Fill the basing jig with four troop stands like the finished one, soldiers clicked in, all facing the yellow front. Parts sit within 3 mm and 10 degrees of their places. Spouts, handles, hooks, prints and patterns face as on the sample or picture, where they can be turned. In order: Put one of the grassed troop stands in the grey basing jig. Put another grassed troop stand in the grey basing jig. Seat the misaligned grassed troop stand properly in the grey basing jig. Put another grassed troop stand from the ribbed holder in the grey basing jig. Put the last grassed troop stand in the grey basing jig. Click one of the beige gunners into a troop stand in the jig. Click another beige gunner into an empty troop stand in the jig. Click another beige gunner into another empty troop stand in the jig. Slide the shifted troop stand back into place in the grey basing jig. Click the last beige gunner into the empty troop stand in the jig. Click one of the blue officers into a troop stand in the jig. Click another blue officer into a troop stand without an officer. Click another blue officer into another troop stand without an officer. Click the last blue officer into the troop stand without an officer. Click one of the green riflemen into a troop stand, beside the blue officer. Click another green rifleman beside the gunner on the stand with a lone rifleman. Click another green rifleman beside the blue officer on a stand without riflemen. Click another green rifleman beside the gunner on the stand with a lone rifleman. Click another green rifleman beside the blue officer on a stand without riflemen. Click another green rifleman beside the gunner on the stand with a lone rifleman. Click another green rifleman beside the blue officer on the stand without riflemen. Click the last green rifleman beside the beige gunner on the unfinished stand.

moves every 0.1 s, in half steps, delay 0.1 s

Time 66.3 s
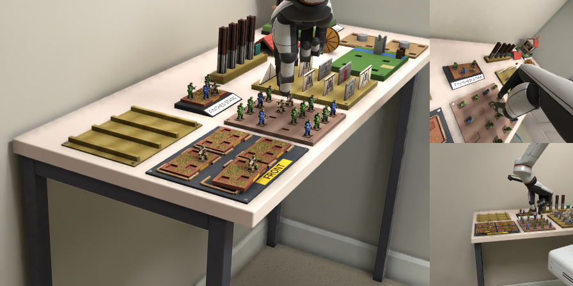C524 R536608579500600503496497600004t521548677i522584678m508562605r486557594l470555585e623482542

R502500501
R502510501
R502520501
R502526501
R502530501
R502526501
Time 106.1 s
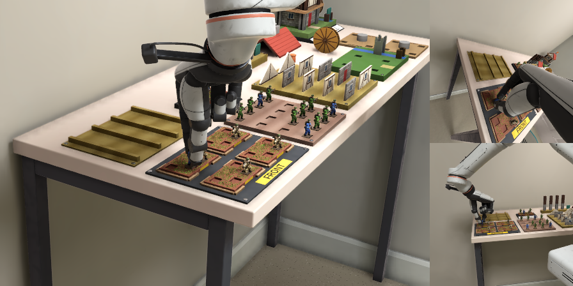C524 R496614509499600505476494597000t522552677i523580679m509562597r486558586l470557578e595507513

hold
R501502503
R501506503
hold
hold
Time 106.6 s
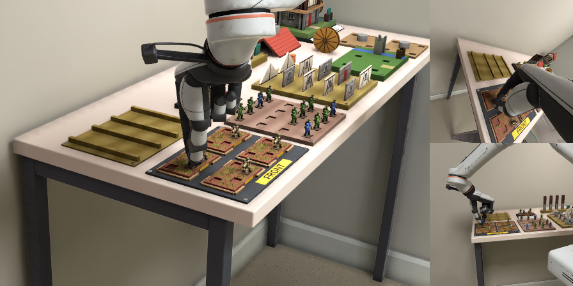C524 R495615509499600505476494597000t522552677i523580679m509562597r486558586l470557578e594508513

hold
Rt501502499i500498499
Rt499500500i500499500
Rt500499500i500501500
Rt500498500i500502500
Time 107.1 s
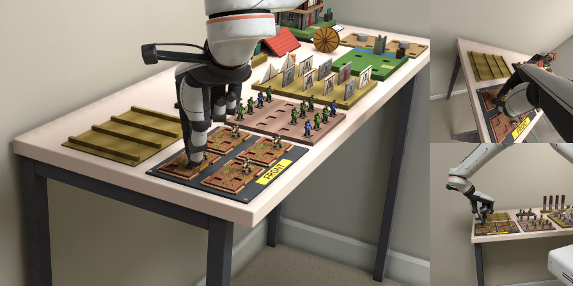C524 R495615509499600505476494597000t521551677i523580679m509562597r486558586l470557578e594507513

Rt500498500i500503500
Rt500497500i499503500
Rt500496500i499505500m500500503r500500503l500500502
Rt500497500r500498504l501499503
Rm500500503r500498504l501498504
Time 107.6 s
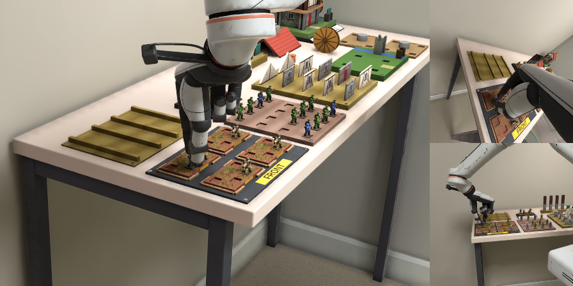C524 R495615509499600505476494597006t521547677i522585678m509562599r486558589l469556580e594507513

Rm499500503r500500503l501499503
R502492501496496498500m499500503r500500503l500500503
R500480504490488498500m500500503r500500503
R499476506490486498500t500506500i500494500m500500504r500500502
R497484505m500500503
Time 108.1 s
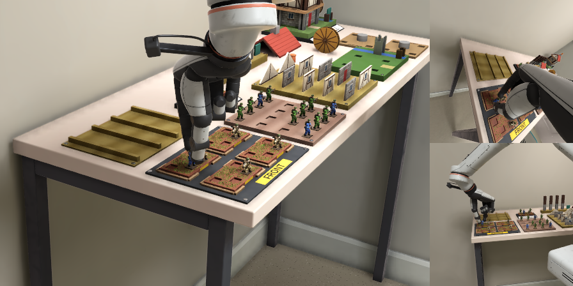C524 R495612510500600500469500595003t521549677i522584679m509562605r486557594l470555584e597504515

R498498504t500506500i501493500
Rt500506500i501493500
R502500501t500505500i501494500
R502500501t500503500
R504504502t501504498i501495498m500500498r500500499l501500499
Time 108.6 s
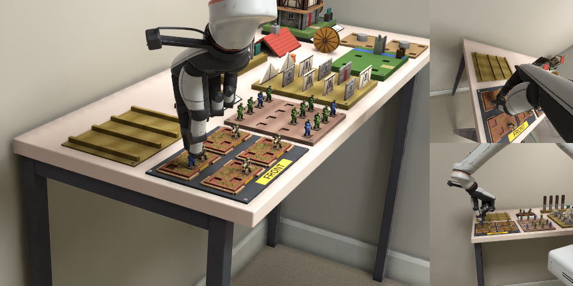C524 R495612510500600500469500595000t521554678i523577679m509562606r486557594l470556584e596504516

R505510503m500500496r500500496l501501497
R505510503m500499495l501500496
R504508502m500500495r500500496l500500496
R504506502m500500496r500501497l500501497
hold
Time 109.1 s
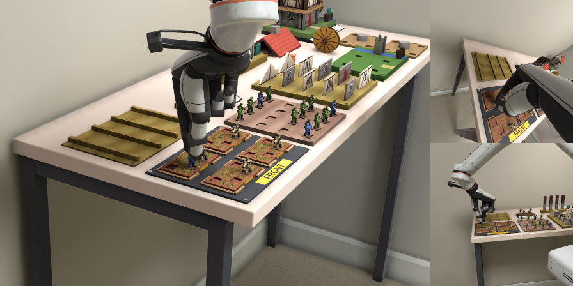C524 R495613510500600500469500595000t522553677i523577679m509562598r486557588l470557579e596504516

Rt500505499m500500498r499502498
R504502502t500502499i500498499m500500499r500500499
R504500502t501500500i500499500m500500501r500499501l500499501
R505490504t500499500i500501500
R506474505t500498500i500502500
R519466515t500498500i500503500
R541472530t500495500i499507500m500500502r500500502l501500501
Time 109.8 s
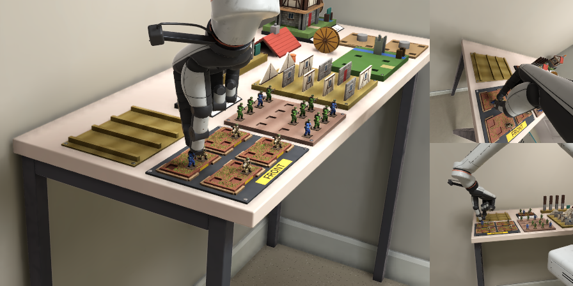C524 R498608512500600500469500595000t522551677i523580679m509562599r486557588l469556580e599501517

R561482545502500501500t500497500m500500503r500500503l501500502
R575490557m500500503r500500503l500500502
R585496565502500501500m500500503r500500503l500500502
R586498566504500502500m500500503r500500503l500500503
R589498569
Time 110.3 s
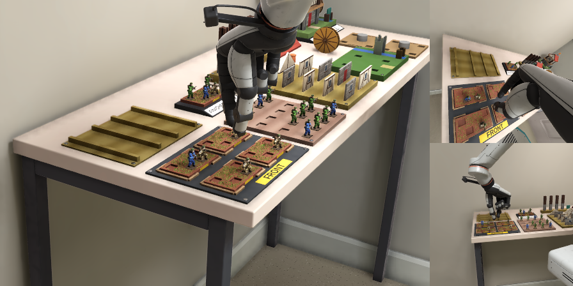C524 R517607527498600501469498595004t522548677i522585679m509562604r486557593l469556583e615487526

R588496567m500500502
R588498567503500497500
R588498567505500498500
R576500559504502500500l501499500
R564504552
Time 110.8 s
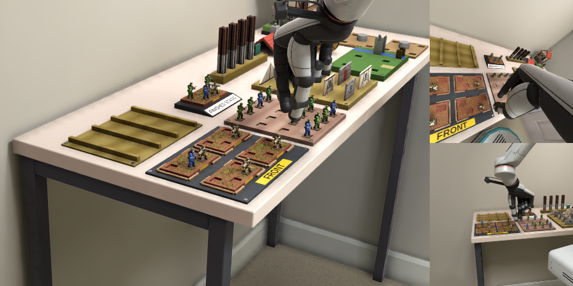C524 R540607544498600504469496595004t522548677i522585679m509562605r486557594l470556584e633479534

R542506533
R521504516503500499500
R508502506
hold
hold
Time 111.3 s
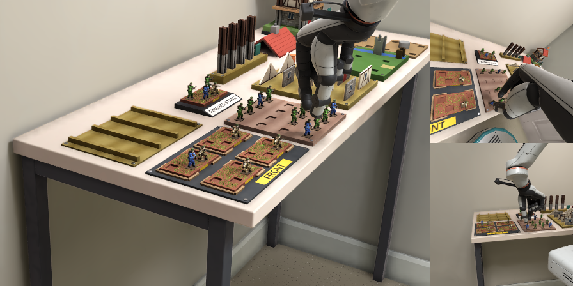C524 R546608549498600505469495595004t522548677i522585679m509562605r486557594l470555584e637478536

hold
hold
R499500502
hold
hold
hold
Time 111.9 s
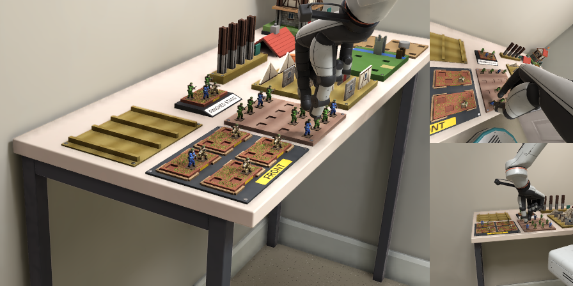C524 R546608549498600505469495595004t522548677i522585679m509562605r486557594l470555584e637478536

R500506500
R500514500
R500524500
R501528503
R502524501
R502518501t499503500i500496500
